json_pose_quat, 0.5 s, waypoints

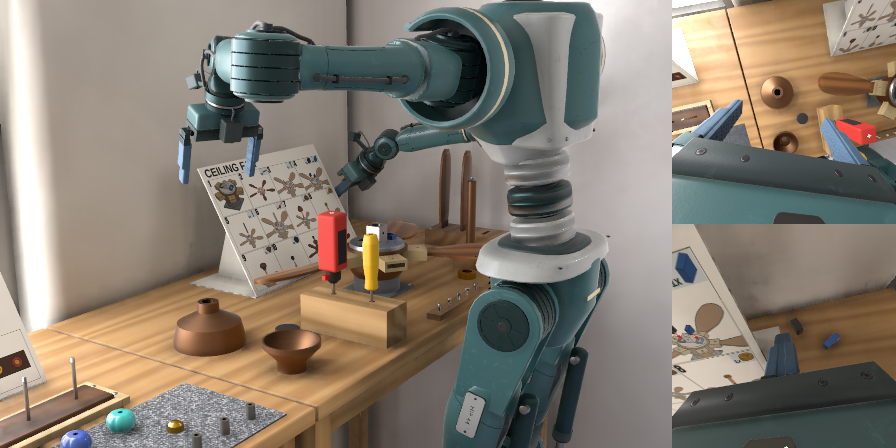R 682 -397 917, 75 1 -67, 1 -100 -1, 0. L 447 297 1102, 31 -15 -94, -42 -91 0, 110. Base. Camera -552 1388 1358, 55 -80 -23, -82 -57 -1
{"right": {"position": [0.682, -0.397, 0.917], "rotation": [0.004, -0.913, -0.002, -0.408], "gripper": 0.000}, "left": {"position": [0.447, 0.297, 1.102], "rotation": [0.038, 0.961, -0.214, 0.171], "gripper": 0.110}, "base": [0.000, 0.000, 0.000]}

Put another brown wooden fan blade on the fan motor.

{"right": {"position": [0.685, -0.333, 0.916], "rotation": [0.002, -0.912, -0.002, -0.410]}, "left": {"position": [0.446, 0.297, 1.102]}}
